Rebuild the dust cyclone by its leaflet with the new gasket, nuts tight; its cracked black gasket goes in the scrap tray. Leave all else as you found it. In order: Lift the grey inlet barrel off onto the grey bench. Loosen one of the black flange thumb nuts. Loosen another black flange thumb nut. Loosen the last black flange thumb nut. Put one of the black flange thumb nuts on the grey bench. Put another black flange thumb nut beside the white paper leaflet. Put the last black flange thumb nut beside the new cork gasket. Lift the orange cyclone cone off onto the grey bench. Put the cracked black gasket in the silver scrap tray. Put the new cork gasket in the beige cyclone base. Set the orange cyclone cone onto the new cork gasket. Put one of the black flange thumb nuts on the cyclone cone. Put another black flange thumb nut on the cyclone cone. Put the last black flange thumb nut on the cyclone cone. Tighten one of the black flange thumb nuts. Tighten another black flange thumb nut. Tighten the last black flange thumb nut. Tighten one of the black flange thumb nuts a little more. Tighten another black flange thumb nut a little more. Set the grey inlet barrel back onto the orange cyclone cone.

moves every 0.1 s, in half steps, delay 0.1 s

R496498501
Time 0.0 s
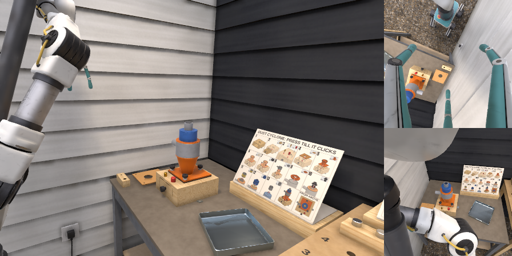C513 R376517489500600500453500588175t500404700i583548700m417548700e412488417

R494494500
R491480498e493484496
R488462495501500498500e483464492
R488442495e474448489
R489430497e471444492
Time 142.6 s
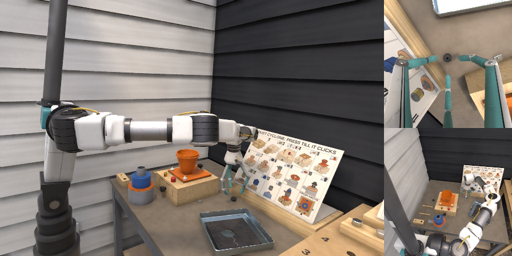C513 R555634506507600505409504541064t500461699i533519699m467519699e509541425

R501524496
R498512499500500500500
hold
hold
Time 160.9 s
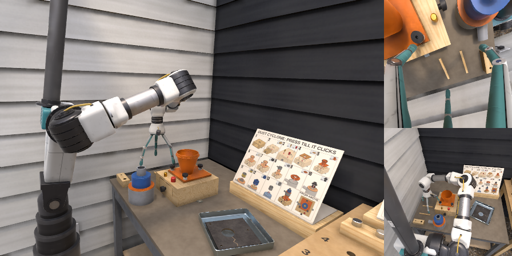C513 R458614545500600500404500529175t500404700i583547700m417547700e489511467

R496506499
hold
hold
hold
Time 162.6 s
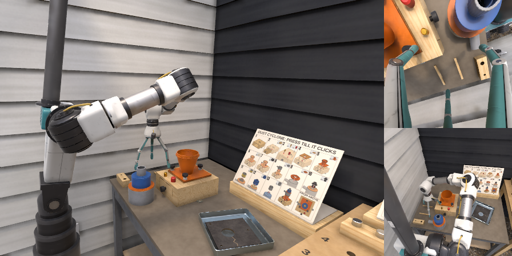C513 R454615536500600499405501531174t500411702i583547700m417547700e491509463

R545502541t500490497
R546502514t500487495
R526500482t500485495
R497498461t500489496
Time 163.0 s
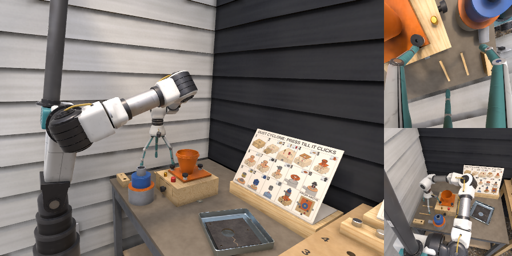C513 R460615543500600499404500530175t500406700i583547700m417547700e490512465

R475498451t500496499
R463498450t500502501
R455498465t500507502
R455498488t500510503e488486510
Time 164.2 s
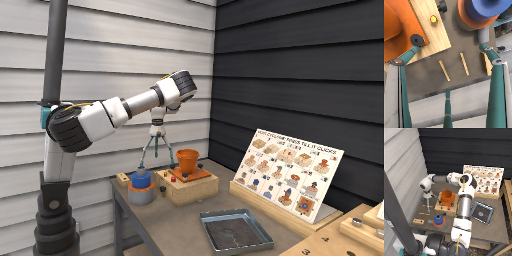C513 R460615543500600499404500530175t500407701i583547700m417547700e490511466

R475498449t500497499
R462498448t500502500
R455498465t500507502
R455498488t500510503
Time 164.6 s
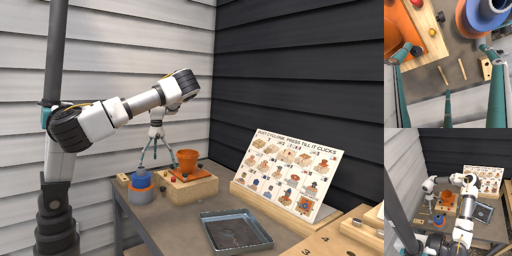C513 R458615535500600500404500529175t500396696i583547700m417547700e492510461

R476498517t500509503
R502498537t500505502
R520498548t500501501
R533498555t500498500
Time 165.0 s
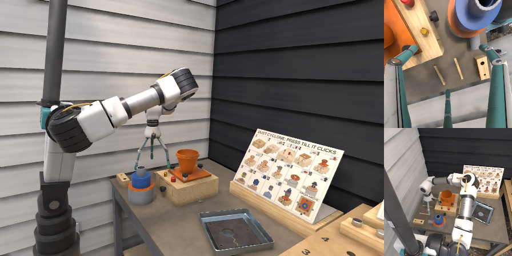C513 R454615536500600499405501531174t500410701i583547700m417547700e491509463

R543502542t500492498
R546502514t500487496
R526500482t500485495
R499498461t500489496
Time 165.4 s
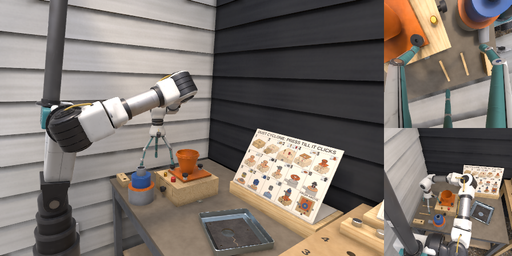C513 R459615543500600499405500530174t500410702i583547700m417547700e490512466

R475498451
R462498448
R455498465t500504502
R455498488t500508503
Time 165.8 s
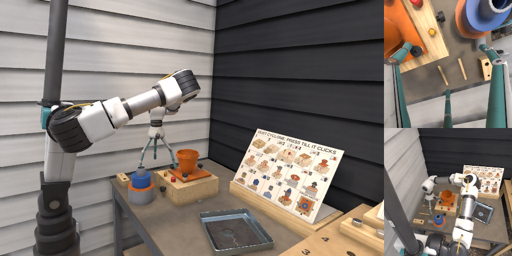C513 R457615535500600500404500529175t500395696i583547700m417547700e492510461

R476498517t500508503e487496520
R502498537t500506502e490508524
R521498552
R529498565
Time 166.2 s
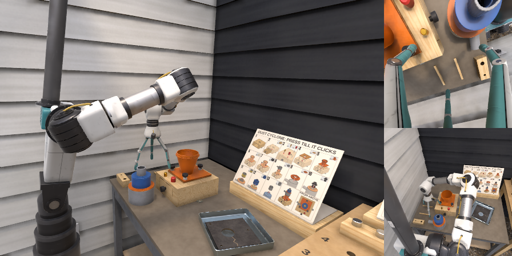C513 R454615536500600499405501531175t500406700i583547700m417547700e490509463

R529502558
Rt500489496
Rt500491497
R498496501t500498500
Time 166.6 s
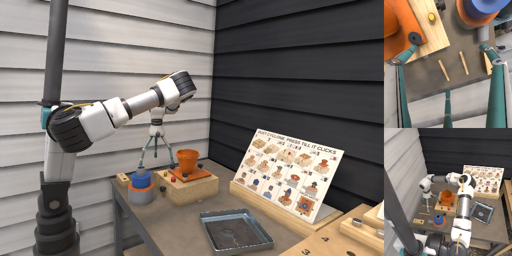C513 R458616544500600499405501530175t500406700i583547700m417547700e489512467

hold
Rt500502501
R500498500t500501500
R512498492
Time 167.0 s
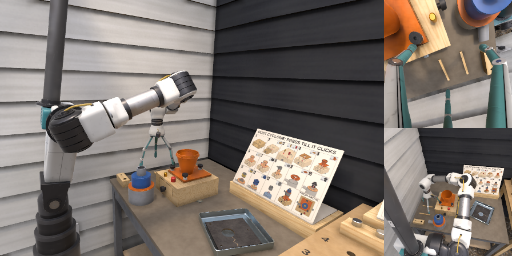C513 R458615544500600500404500529175t500404700i583547700m417547700e489512467

R524500483
R514500469
R494500458
R474498451
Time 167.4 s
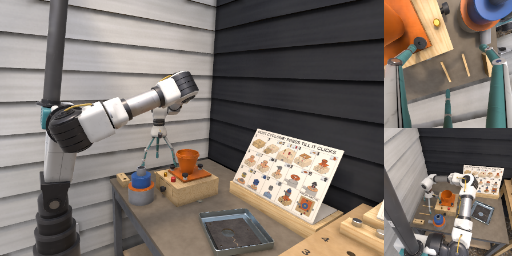C513 R461616541500600500404500529175t500404700i583547700m417547700e491512464

R462498447
R452496462t500507502
R451496489t500511504
R474498518t500510504
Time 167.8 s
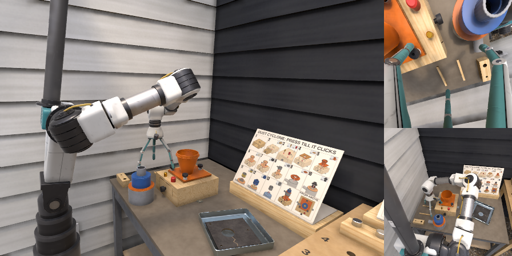C513 R456615534500600500404500529175t500401698i583547700m417547700e492509460

R500500537t500503501
R522500548t500498500
R534498553t500495498
R543500540t500490497
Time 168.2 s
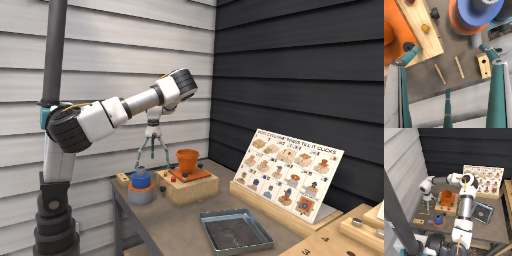C513 R455615539500600500405500530171t500415703i583547700m417547700e490510464

R545502512t500486495
R524500483t500484495
R497498461t500489496
R474496451t500498499
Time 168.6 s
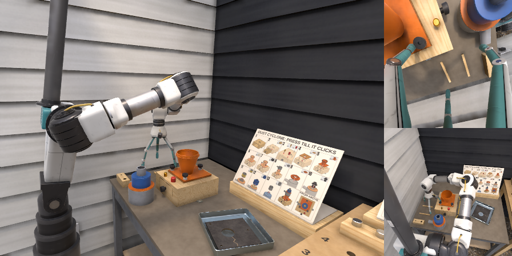C513 R460616541500600500404500529175t500400698i583547700m417547700e491512464

R463498450t500504501
R457498467t500508503e498484492
R455498490t500511504
R476498517t500511504
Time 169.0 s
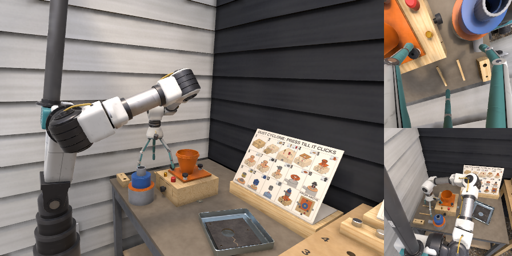C513 R456616534500600500404500529175t500400698i583547700m417547700e492510461

R500500535t500506502
R522500548t500500501
R536498552t500496499
R550500536t500490497
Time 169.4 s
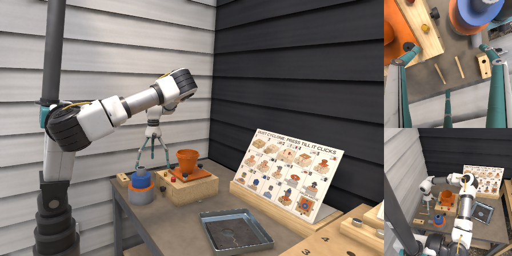C513 R455615539500600500405500530171t500415703i583547700m417547700e490510464

R555502509t500486495
R532500480t500484495
R497498461t500489496
R468496447t500499500
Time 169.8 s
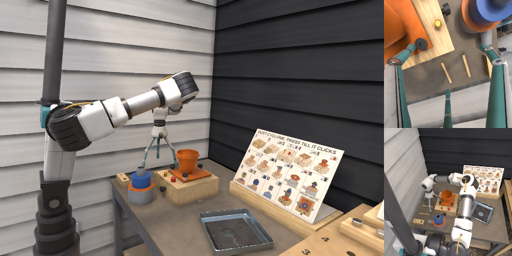C513 R461616541500600500404500529175t500401698i583547700m417547700e491512464

R454498442t500504501
R444498466t500507503
R443500498t500509503
R470498527t500504501
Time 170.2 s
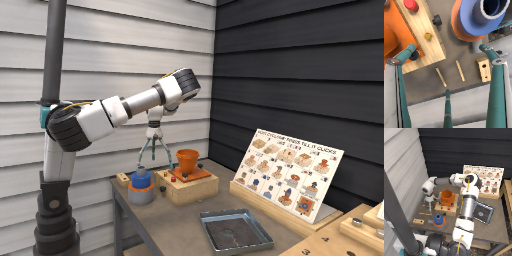C513 R455616533500600500404500529175t500404700i583547700m417547700e492509460

R504498543t500500499
R528498554
R542498559
R555500540t500493499
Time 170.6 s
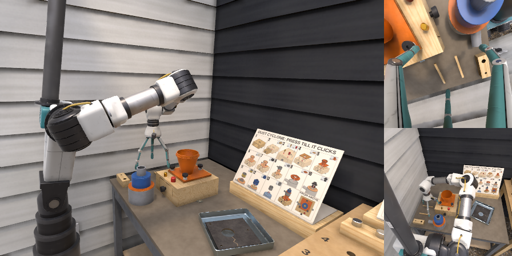C513 R454616540500600500405500530172t500412701i583547700m417547700e490510465

R557500504t500489498
R530498473
R492498457t500500499e513486471
R466498445t500502500e505478474
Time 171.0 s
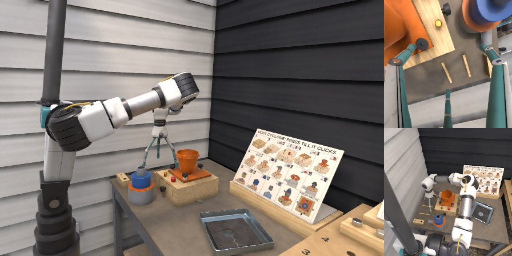C513 R462616541500600500404500530175t500403699i583547700m417547700e492513464

R452498443
R442498465t500506502
R441498496t500508503
R468498528t500503501
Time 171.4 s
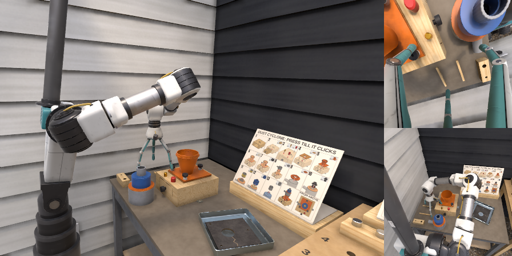C513 R455616533501600500404500529175t500405699i583547700m417547700e492509460

R504500543t500499500
R530498554
R539498562
R534498553t500493498
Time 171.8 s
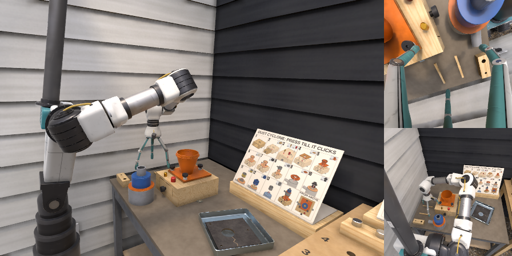C513 R454616540500600500405500530173t500412702i583547700m417547700e490510465

R524500533t500489497
Rt500496498
Rt500500499
Rt500502500
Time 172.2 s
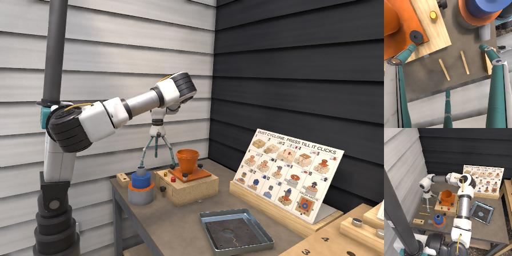C513 R458616545500600499404500530175t500403699i583547700m417547700e489513467

hold
R498496501
R498488501
R496478499
R494460495
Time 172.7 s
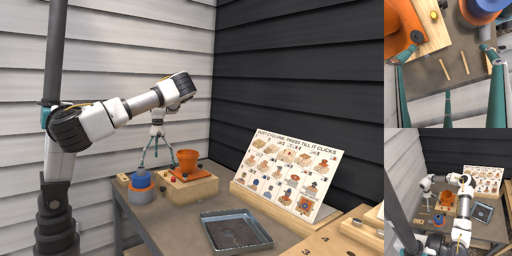C513 R458616545500600500404500529175t500405699i583547700m417547700e489512467

R489440484500498500500
R479420464500484500500
R470406440500466500500
R471404413500444500500
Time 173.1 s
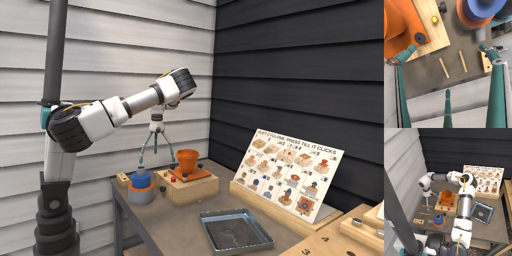C513 R457608543500600500404500528175t500405699i583547700m417547700e489508464

R481410391500424500500
R498432376498410501500e542482384
R516454366498400501500e546502377
R530476366498396501500e546516370
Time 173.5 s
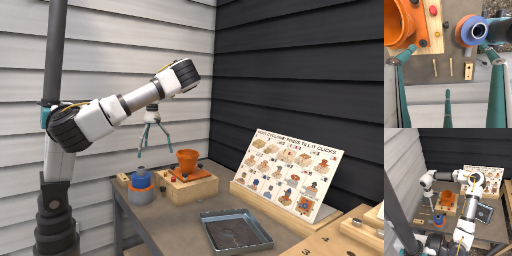C513 R454594528500600501400500493175t500405699i583547700m417547700e493502450

R541492369498392501500
R556504376498392499500
R568512381498392499500
R580524387498392499500
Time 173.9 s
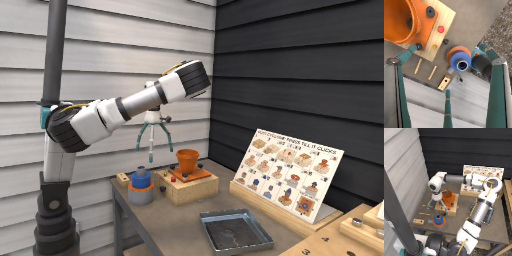C513 R460592507500600501420500440175t500405699i583547700m417547700e500505429

R590536395498396499500e524570358
R599552409498404501500e513572373
R603566425498418499500
R594576444499440498500
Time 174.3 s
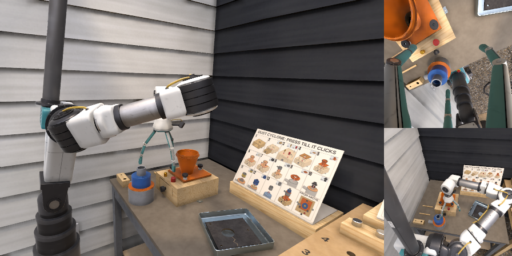C513 R474597490500600501465500406175t500405699i583547700m417547700e504515407

R580578460499464498500
R551570475
R528558488
R509542495
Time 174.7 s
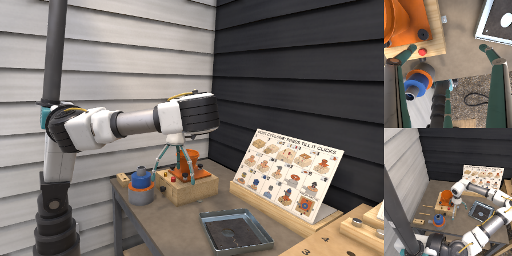C513 R487609482499600500490500400175t500405699i583547700m417547700e505525396

R500528500
hold
hold
hold
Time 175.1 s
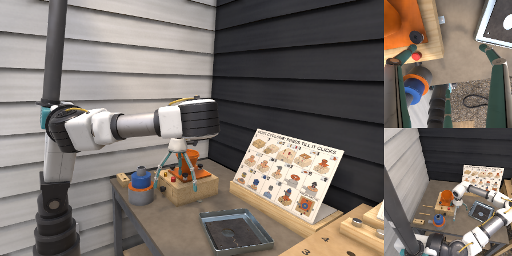C513 R489615482500600500491500400175t500405699i583547700m417547700e505528396

hold
R503500518
R511500530
R526500524e503498516
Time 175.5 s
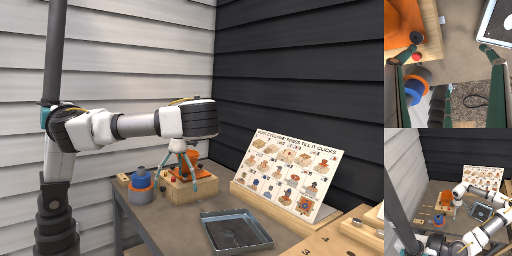C513 R489615483500600500491500400175t500405699i583547700m417547700e505528396

R541498505
R552496487
R558496477
R548498465t500506503
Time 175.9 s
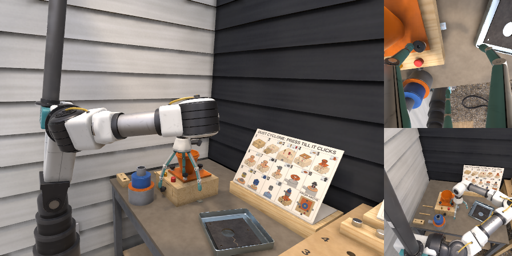C513 R495615485500600500493500400175t500397696i583547700m417547700e506528398

R521500458t500510505
R487500470t500511505
R461500495t500508503
R446498515t500500499
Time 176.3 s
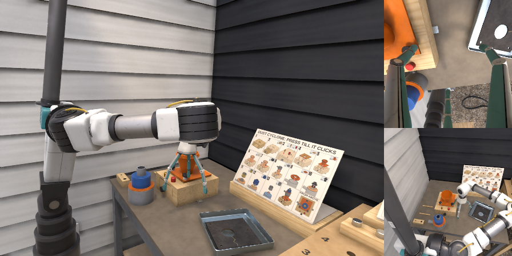C513 R499615479500600501491501400175t500407701i583547700m417547700e504529391

R436498525t500497498
R448498536t500490496
R473498543t500486496e508492543
R507498531t500484495
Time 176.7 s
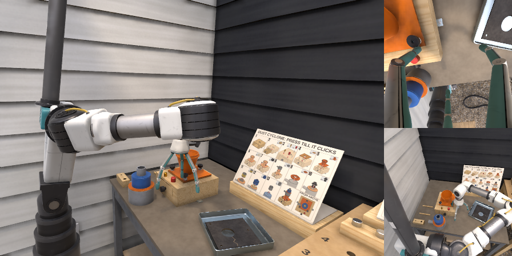C513 R491615482500600500491500400172t500413702i583547700m417547700e505528395

R534498509t500488496
R550498486t500497499
R555498474t500504501
R540498466t500508503
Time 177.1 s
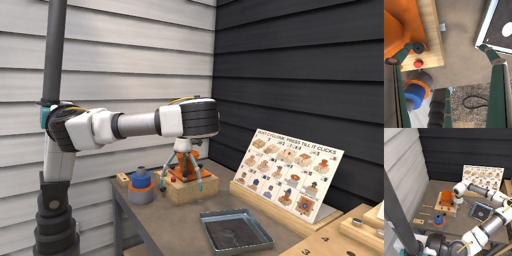C513 R495615484500600500491500400175t500395696i583547700m417547700e506528398

R518500462t500512504
R486500475t500511504
R462498497t500507502
R446498515t500499500
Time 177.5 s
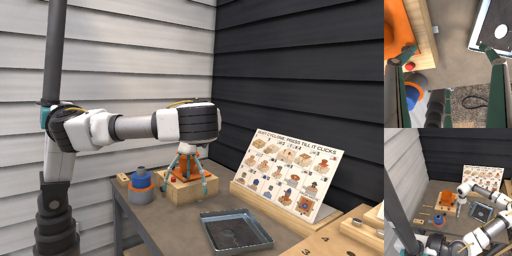C513 R498615479500600500491500400175t500407700i583547700m417547700e504529391

R439498526t500496499e507490531
R450498535t500490497
R475496543t500486496
R507496531t500484495
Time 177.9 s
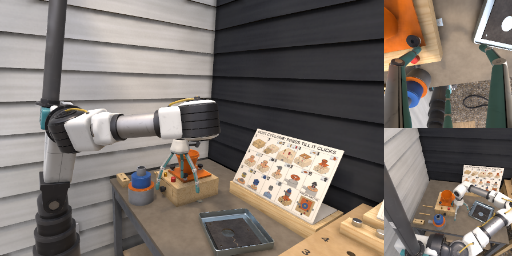C513 R491615482500600500491500400172t500413702i583547700m417547700e505528395

R534496509t500488496
R549498488t500497499
R555498476t500504501
R541500467t500508503
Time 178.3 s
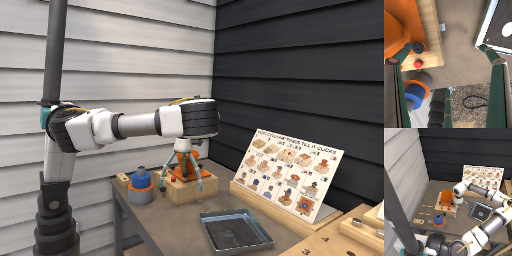C513 R495615484500600500491500400175t500395696i583547700m417547700e506528398

R518500462t500511504
R486500473t500511504
R461498495t500507502
R446498515t500501500e504488520
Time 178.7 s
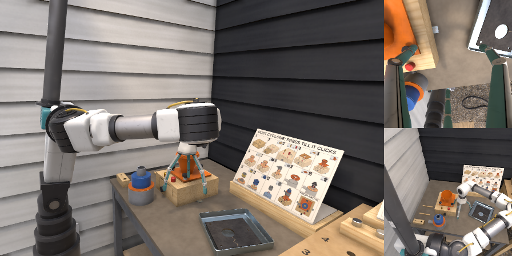C513 R498615479500600500491500400175t500407700i583547700m417547700e505529391

R439498526t500497499e506488536
R450498537t500490497
R475498543t500487496
R507498531t500485496
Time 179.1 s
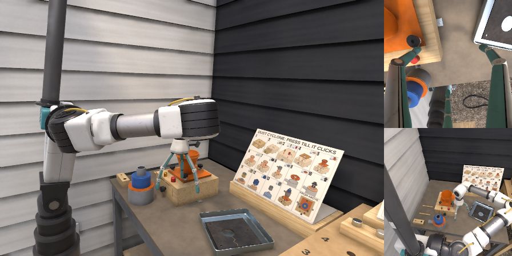C513 R491615481500600500490500400171t500415703i583547700m417547700e505527396

R533498507t500488496
R549498488t500495498
R554498476t500502501
R543498467t500508503
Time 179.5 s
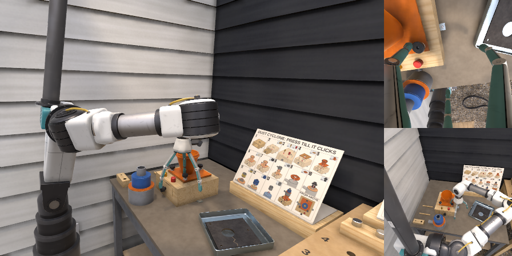C513 R495615484500600500492500400175t500395696i583547700m417547700e506528398

R520498461t500511504
R488498472t500512504
R461498495t500508503
R443498512t500502501
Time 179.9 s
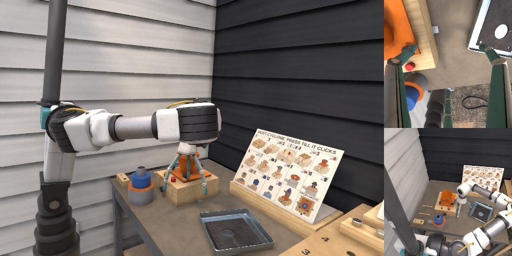C513 R499615479500600501491501400175t500406700i583547700m417547700e505529391

R430498518t500498500e505490526
R440500517t500492497
R465498514t500489496
R484498509t500491497
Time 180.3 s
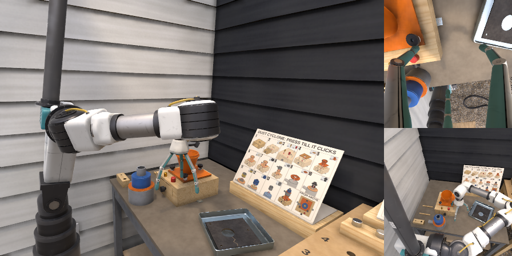C513 R490615481500600500490501400175t500407700i583547700m417547700e505528394

Rt500499500
hold
hold
R503498518t500501500
R509498531
